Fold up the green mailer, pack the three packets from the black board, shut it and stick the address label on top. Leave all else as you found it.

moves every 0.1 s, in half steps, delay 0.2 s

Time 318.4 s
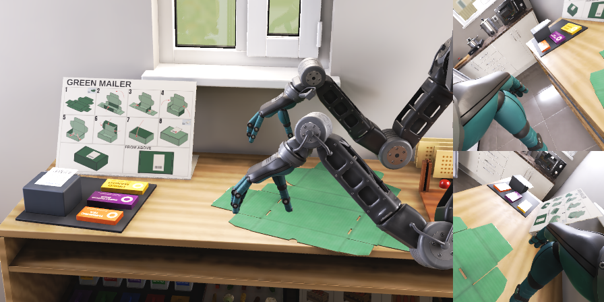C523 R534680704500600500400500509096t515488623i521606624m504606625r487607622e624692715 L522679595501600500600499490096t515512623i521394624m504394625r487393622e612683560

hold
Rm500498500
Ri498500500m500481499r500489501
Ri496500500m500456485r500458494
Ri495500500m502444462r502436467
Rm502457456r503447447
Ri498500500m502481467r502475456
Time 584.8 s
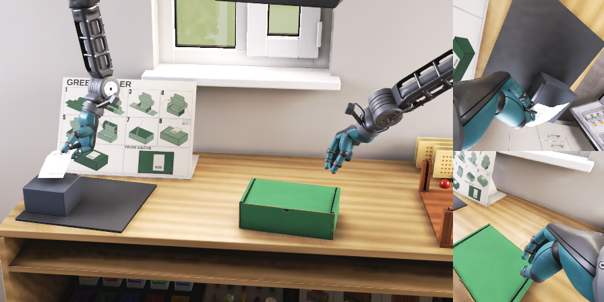C523 R570679652460589480486515598012t515534624i524560625m506561625r490540566e657572617 L389682687440521423487402483000t515460624i524452625m506450624r490459559e404558722

L578474458507548496500
L603488447510560493500r500499499
L609492446513564493500
L608494445513564493500e515580476
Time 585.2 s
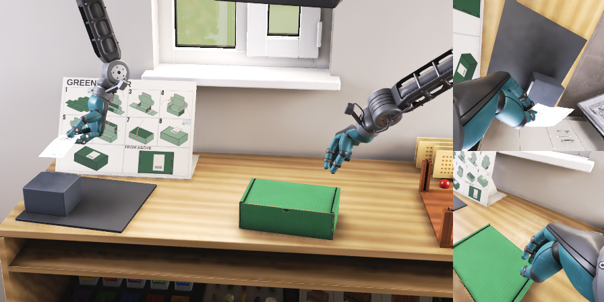C523 R569679652460589480486515598012t515534624i524560625m506561625r490540566e657572617 L398671683427524436482403483000t515460624i524452625m506450624r490459557e403550723

L609498444511564491500r500499499
L608498448508564488500
L605496445507564487500
L603498449507566487500
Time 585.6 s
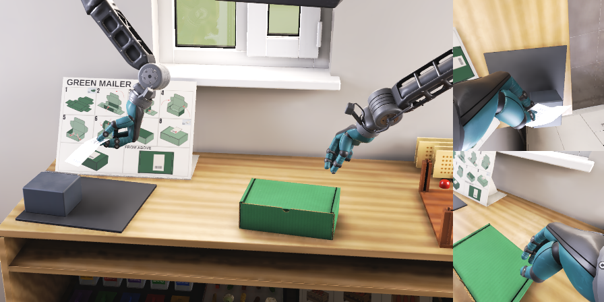C523 R570679652460589480486515598012t515534624i524560625m506561625r490540566e657572617 L421670673408534479468406486000t515460624i524452625m506450624r490458556e406565717

L603498449505566489500
L602498451503564489500
L601500455500564486500e561574462
R500500500 L601502458497564486500
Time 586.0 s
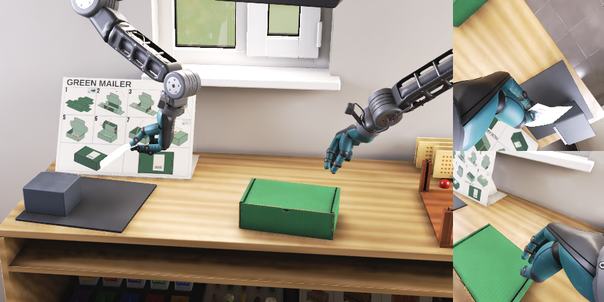C523 R570679652460589480486516598012t515534624i524560625m506561625r490540566e657572617 L444670663413543525456410501000t515460624i524452625m506450624r490457556e415585705

L600504462497564486500
L598504461497564486500
L597506465495564487500
L598508469493564490500e548530479
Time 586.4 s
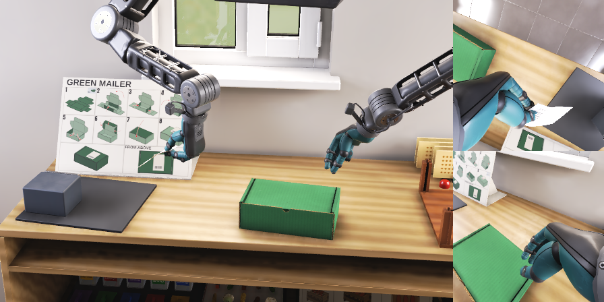C523 R570679652460589480486515598012t515534624i524560625m506561625r490540566e657572617 L467670655440552561453416525000t515460624i524452625m506450624r490457556e428600697

L600508473490564490500
L598508475488564492500
L600510479488564492500
L601512481487564493500
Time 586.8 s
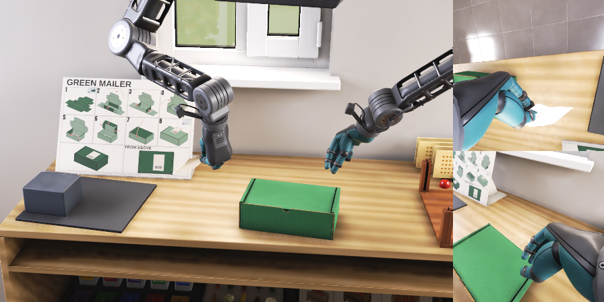C523 R570679652460589480486516598012t515534624i524560625m506561625r490540566e657572617 L490672649480559578464421550000t515460624i524452625m506450624r490457556e440607693

L600512482486564495500e563524530
L603512485486562498500e567524534
L603514488486562498500e572520535
L604514489484564499500
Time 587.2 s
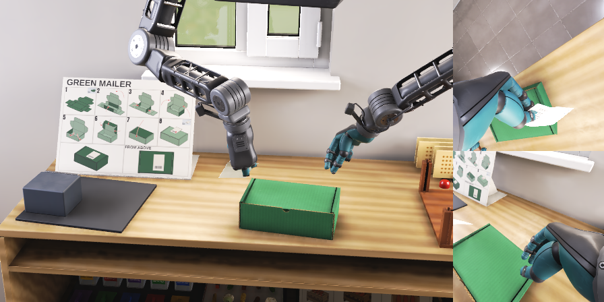C523 R570679652460589480486515598012t515534624i524560625m506561625r490540566e657572617 L514675644521566572489428569000t515460624i524452625m506450624r490457556e453613697

L600512490486562500500e569510529
L566508494492540500500i494519490m498515491e540504513
L523502497
hold
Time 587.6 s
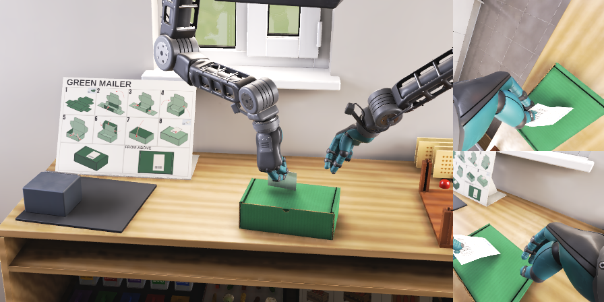C523 R570679652460589480486515598012t515534624i524560625m506561625r490540566e657572617 L535677641548571551519435574000t515460624i524452625m506450624r490457556e468617704

hold
hold
hold
hold
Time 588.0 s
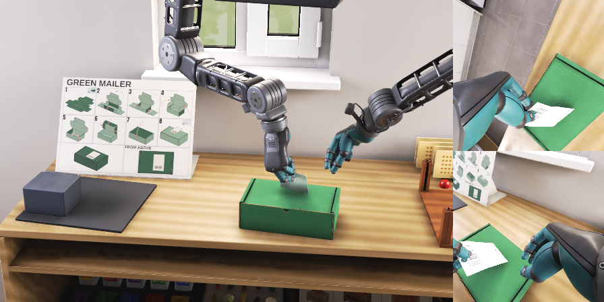C523 R570679652460589480486515598012t515534624i524560625m506561625r490540566e657572617 L541678640553573543527437573000t514460623i523452625m506450624r490457556e470617704

L499502501
hold
hold
hold
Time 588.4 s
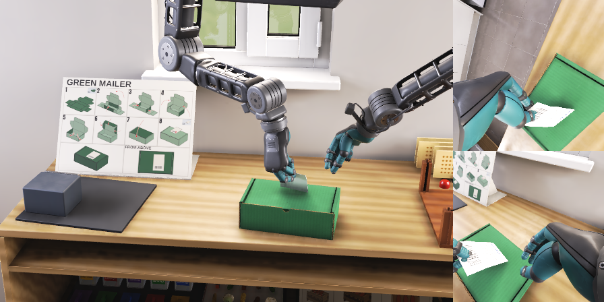C523 R570679652460589480486515598012t515534624i524560625m506561625r490540566e657572617 L541678640553573543527437573000t514460623i523452625m506450624r490457556e470617704

L499504499511498494500e488500478
L496508496522496488500e478500454
L494508492525494485500e475498445
L496508496527494487500e480496448
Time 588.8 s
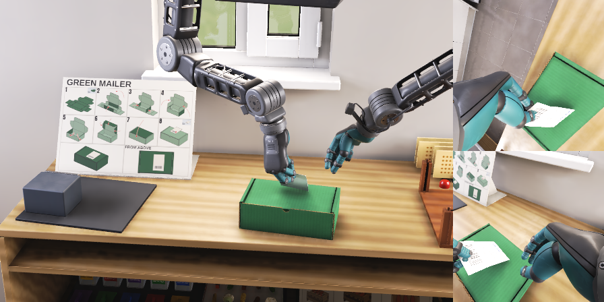C523 R570679652460589480486515598012t515534624i524560625m506561625r490540566e657572617 L541678640554570546526434571000t514460623i523452625m506450624r490457556e469617703

L496508496528494485500e492496454
L497508494526494484500e495496456
L496508496526494484500e493494452
L494508497525494488500e493492452
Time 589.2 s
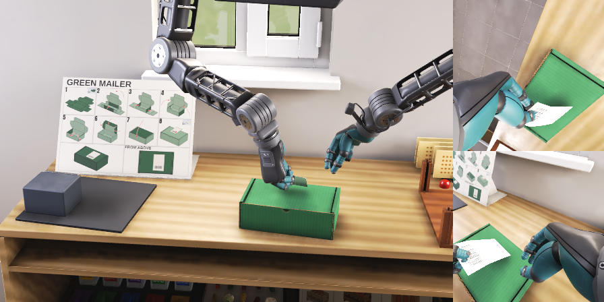C523 R570679652460589480486516598012t515534624i524560625m506561625r490540566e657572617 L540680639559551562513417555000t514460623i523452625m506450624r490457556e465616692

L497506497515498493500e496494469
hold
hold
hold
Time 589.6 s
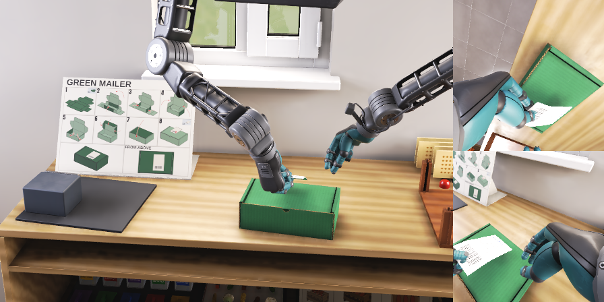C523 R570679652460589480486516598012t515534624i524560625m506561625r490540566e657572617 L539681639561537571505410542000t514460623i523452625m506450624r490457556e464615683

R459504508 L500508503
R418510516 L502518507e496498493
R401516519 L499522507e493496487
R413522516 L501518501e494496489
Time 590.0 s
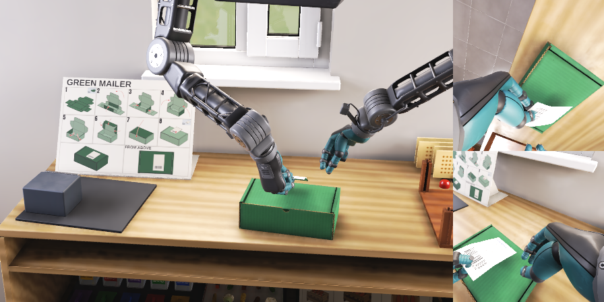C523 R567679653460589480486516598012t515534624i524560625m506561625r490540566e656574617 L540681639561537570505410543000t514460623i523452625m506450624r490457556e464615683

R438528513 L503516500
R465536508 L499516501
R483540503 Lt507465480
R490538502
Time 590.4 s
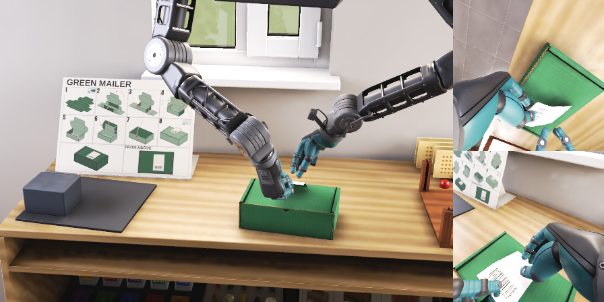C523 R547685657460589480486515598012t515534624i524560625m506561625r490540566e644588616 L540686640561537571505410542000t514460623i523452625m506450624r490457556e463614680

R494530503 L501500499
R499522501
R501520501
R500520500
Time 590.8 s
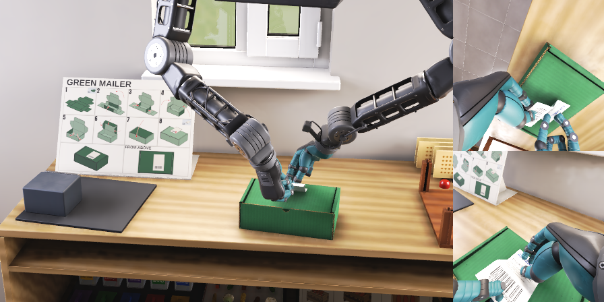C523 R545692657460589480486515598012t515534624i524560625m506561625r490540566e638593617 L540687640561537571506410542000t514460623i523452625m506450624r490457556e463614680

R503516497
Rm500505504 L500498497
Rm501507505
Rm501508505
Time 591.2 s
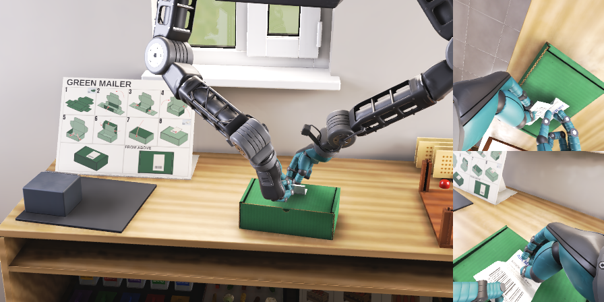C523 R544694658459589481486515598010t515534624i524560625m506556622r490540566e637594617 L540687641561537570506410543000t515460623i523451625m506450624r490457556e464614680

Rm501509506 Lt505473487i496516493m499511494
Rm500510506 Lt502490497i499506498m499504498
Rm500511507 Lt500501500i500499500m500499500
Rm500512507 Lt500503500i500497500m499497500
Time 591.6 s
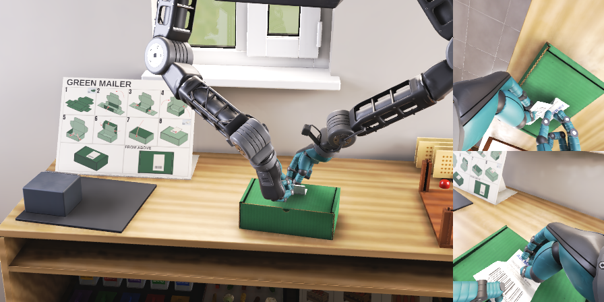C523 R545694658459589481486515598010t515533624i524560625m506556622r490540566e637594617 L540687641561537570506410543000t515460624i523451625m508450624r490457556e464614680

Rm500513507 L500498500t500504499i500495500m500494500
Rm500514507 Lt500511500i501482500m500487501r500502504
Rm500515507 L499498499t500512500i502480499m499488501r500501505
Rm500516507 L497498486t500507501i501479497r500501506
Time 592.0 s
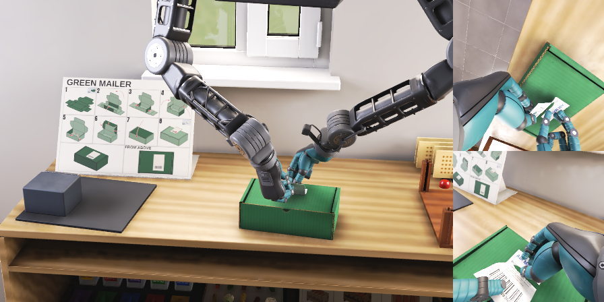C523 R545694658459589481486515598010t515533624i524560625m506556623r490540566e637594617 L540687640561537570505410543000t515464624i522451625m507447624r490457556e463614680

Rm500516507 L489498473t500500501i500484497r500501506
Rm500517507 L484498471496500502500t500497500i500493500r500501505
Rm501518507 L481496474492500503500i500505502
Rm501519507 L479498491483502509500i500509502
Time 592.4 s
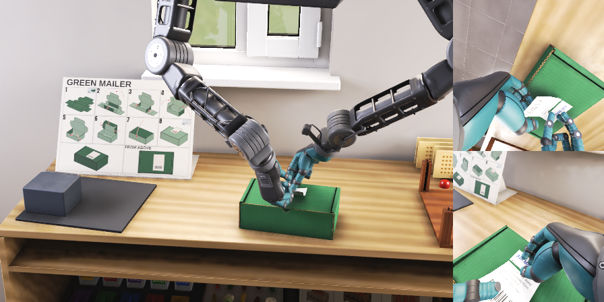C523 R545694657459589481486515598010t515533624i524560625m506557624r490540566e637594617 L539686637561537570506410543027t515473625i524427623m506435625r490459563e464614679

L475498501472504512500i500508501
Rm501519507 L472500509468506514500
Rm500520507 L472500512466506515500
L473498513468506514500r500501501
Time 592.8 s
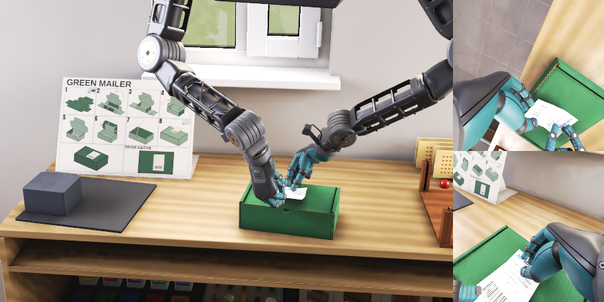C523 R545694657459589481486515598011t515533624i524560625m506558624r490540566e637594617 L534687634559552562512418557022t515471624i524434625m506435625r490459565e459613681

Rm500521507 L472498512468506514500
L471502513468506514500
Rm501522508 L474504516468504514500
L474506522472504512500
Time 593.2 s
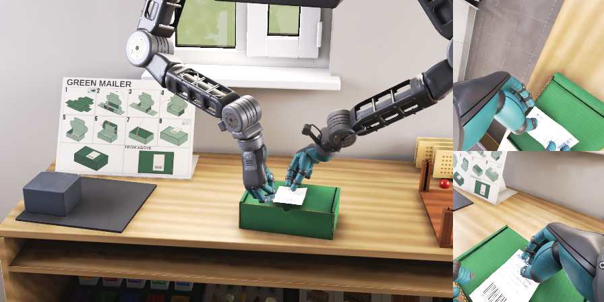C523 R545694657459589481486515598011t515533624i524560625m506559624r490540566e637594617 L528687636555571544523437574021t515471624i524435625m506435625r490460566e450612691

Rm501522508 L475512529479504510500
Rm501523507 L477522542489502506500
L480528547
L485526533
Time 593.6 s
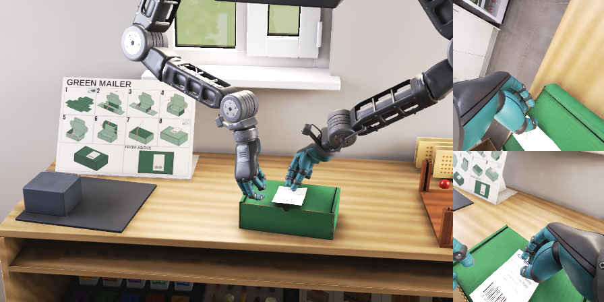C523 R545694657460589481486515598011t515533624i524560625m506559624r490540566e637594617 L522690641550582528530454584021t515471624i524435625m506435625r490460566e446610702

L495520511
L497520503
Rm500523507 L499522504500500500500
L500520508i501493502
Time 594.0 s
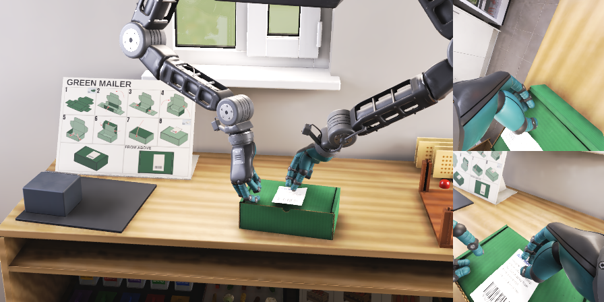C523 R545694657460589481486515598012t515533624i524560625m506560624r490540566e637594617 L520694645550583527530455584019t515471624i523440624m506435625r490460566e444609707

Li502490503
Li502487504m501496502
Li503485505m501495502
Li503483505m501494503
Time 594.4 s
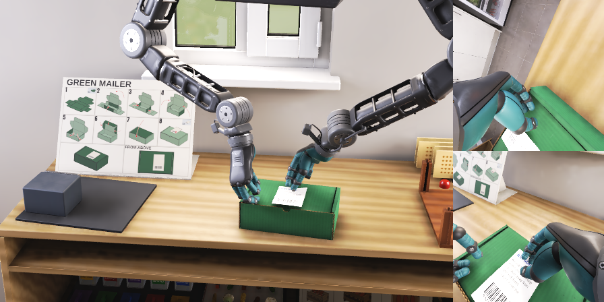C523 R545694657460589481486515598012t515533624i524560625m506560624r490540566e637594617 L519695645550583525530456585015t515471624i522444622m506439624r490460566e444609707

R500510503 Li503482505
R496506499499498499500 L500518511i503480505m500493502
R491506480 Li503478505m500493502
R488508461m501522507 Li504476505
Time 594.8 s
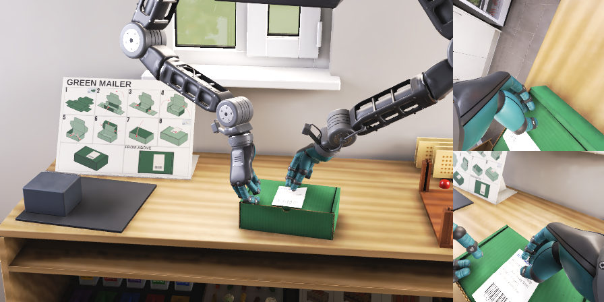C523 R545694657460590480486515598012t515533624i524560625m506560625r490540566e637594617 L520695645550583525530456585016t515471624i523444623m506438625r490460566e444609707

R484510444m501518506 Li504475505m501493502
R486514437m501512505 Li504473505m501493502
R486518434m501506503 Li505472505m501493502
R487518432m500499502 Li505471505m500493502
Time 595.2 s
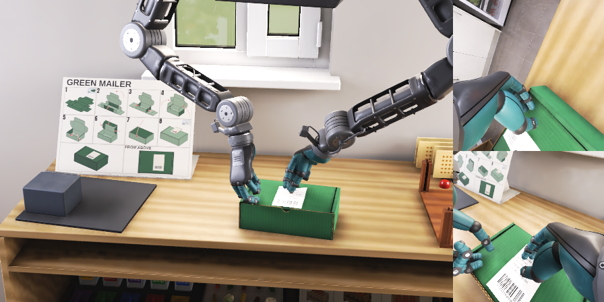C523 R542692650460590482486514598019t515533624i524560625m507575629r490540566e636592614 L519695645550583525530456585017t515471624i523443623m506437625r490460566e444609707

R490520432m498493501 Li505471505
R494518436m498488500 Li505470504
R519518454m497488499 Li505469504
R540516475493498499500m497487498 L502522513i505468503
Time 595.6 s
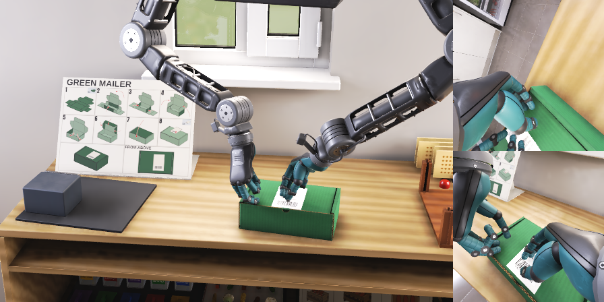C523 R539693638460590483486513598019t515533624i524560625m509575630r490540566e632590608 L519694645550583525530456585018t515471624i523442624m506434626r490460566e444609707

R541514509m497489497 Li506467503m501497501
R531510537m498493498 Li506466503
R521504553 Li506465503
R520502555m500503501 Lm500498500
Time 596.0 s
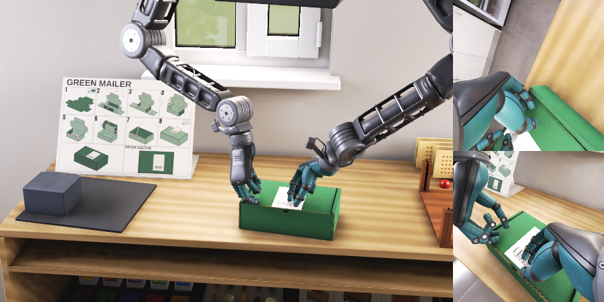C523 R545694636460589480485515598011t515533624i524560625m506557625r490540566e635588608 L520694645550583525530456585019t515471624i523441624m506433626r490460566e444609707

R516502556m500505501 Li506464503m500499500
R513502556m500506502 Li506464502
R501500554m500508502 Li506463502m500500499
R487500548m500509503
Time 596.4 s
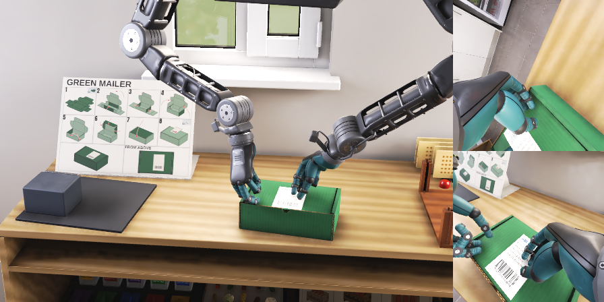C523 R548694646460589479485516598009t515533624i524560625m505554624r490540566e638590612 L520694645550583525530456585020t515471624i523441624m506433626r490460566e444609707

R467502535m501510503 Li506463502m500501499
R455502518m501510504 Lm500501500
R457502493m501510504
R464504471m501509504 Lm500501500
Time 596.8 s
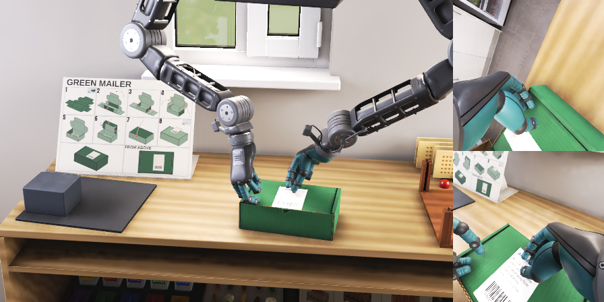C523 R544694656460589480485516598010t515533624i524560625m506557623r490540566e638594618 L520694645550583526530456585020t515471624i523440623m506433625r490460566e444609707

R473506453m501509504 Lm500501500
R480506445e477490467 Lm500501500
R487506441m500506504 Li507464503
R490508441
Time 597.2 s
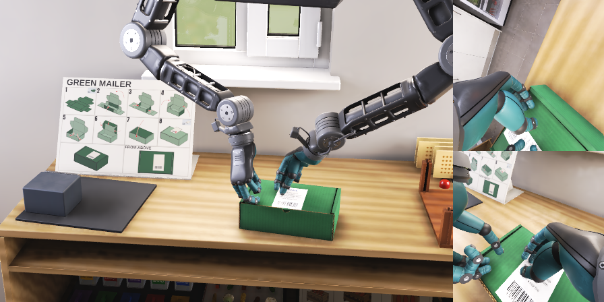C523 R536694650460590480485515598013t515534624i524560625m507563625r490540566e632596615 L520694645550583526530456585019t515471624i523439623m506435625r490460566e444609707

R490508441m500502503
R490510444m500501502
R493508463m500500502
R500508483m499500501
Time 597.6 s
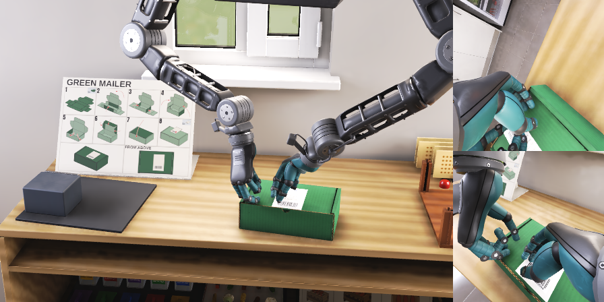C523 R534693638460590480485515598014t515533624i524560625m507565627r490540566e629593609 L520694645550583526530456585019t515471624i523439623m506435625r490460566e444609707

Rm499499501
Rm499499501
R506502494t500494500i500506500m499505500 L496518510t500507500i505457500m500494500
R517470494t500482500i500518500m499520500 L489484512t500519500i505447496m500482500
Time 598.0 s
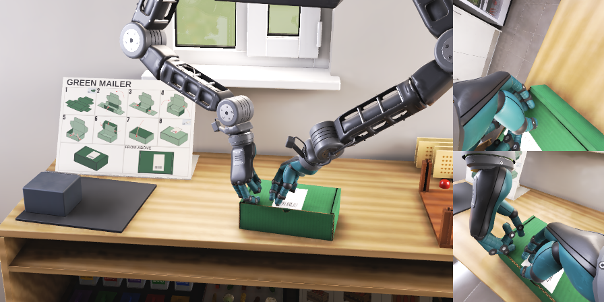C523 R533694636460590481485515598014t515533624i524560625m507563627r490540566e627592607 L520694645550583526530456585019t515471624i523439623m506435625r490460566e444609707

R531436494t500471500i499526501m498534498 L476448510t500525500i505441493m500475500
R556436487t500475500i500524500m500525498 L449438504i502453490
R582456484m501511499 L429440505i499481492
R594468485m501500500 L421442510i497517506
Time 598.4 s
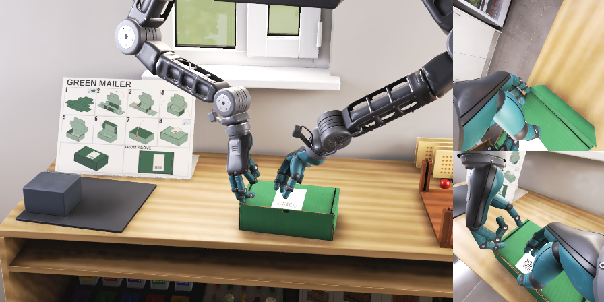C523 R538685635460589480485516598056t515513625i524581626m505587626r490540566e633588606 L516687647549583526530455584074t515491625i527388621m506415625r490460566e441607708

R594470485i500502500m501498500 L420442509i497527509
R593470484 L420444509i498526507
R594470485m500499500 L425448509i499514502
R594470485 L455468507
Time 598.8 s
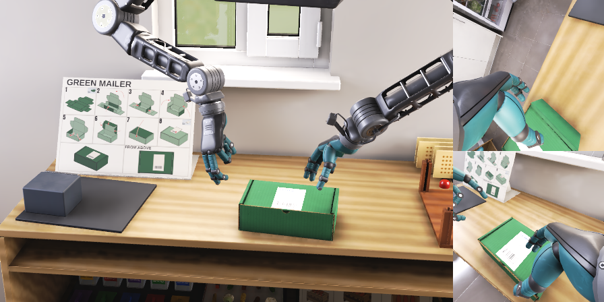C523 R558677631460589479485516598073t515503624i524591625m506591625r490540566e649575609 L499674649550583526530455584078t515497624i524401624m506409625r490460566e425596712

R596470483
R599470483 L501502499
R589472485
R551482490
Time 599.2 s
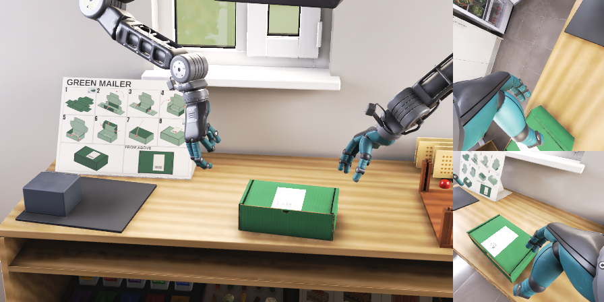C523 R579670628460589480485516598073t515503624i524591626m506591625r490540566e663560616 L491668650550583527530455584073t515497624i524409625m506409625r490460566e417586714

hold
R499502499
hold
hold
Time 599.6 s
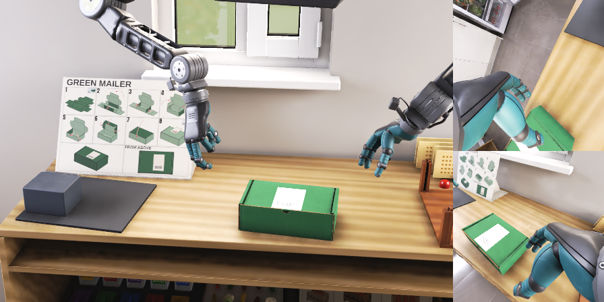C523 R588667626460589480485516598073t515503624i524591626m506591625r490540566e668551622 L491668650550583527530455584073t515497624i524409625m506409625r490460566e417586714

hold
hold
hold
hold
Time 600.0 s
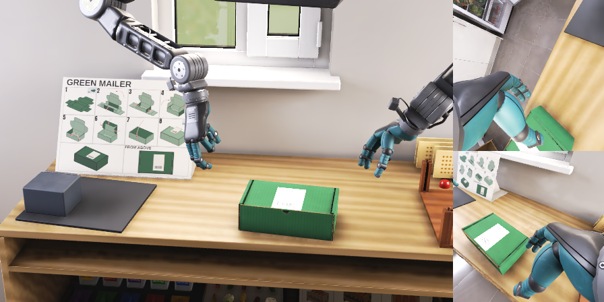C523 R589667626460589480485516598073t515503624i524591626m506591625r490540566e668551622 L491668650550583527530455584073t515497624i524409625m506409625r490460566e417586714

hold
hold
hold
hold
